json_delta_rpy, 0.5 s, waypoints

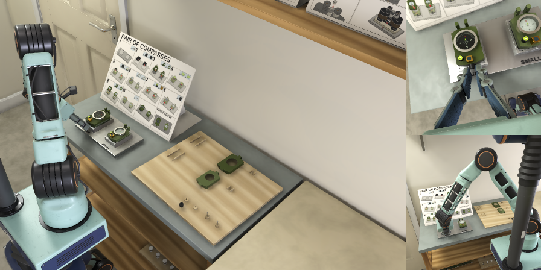R 328 404 49, 53 2 -85, 4 -100 0, 13. Base. Camera -271 -859 1147, 53 54 -65, 72 -69 2

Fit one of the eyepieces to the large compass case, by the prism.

{"arm": {"position": {"x": 0.4, "y": -0.9, "z": -1.0}, "rotation": {"roll": 0.1, "pitch": -0.1, "yaw": 0.0}, "grip": 0.20}, "base": {"forward": -0.1, "left": -0.1, "turn_left": 0.0}}
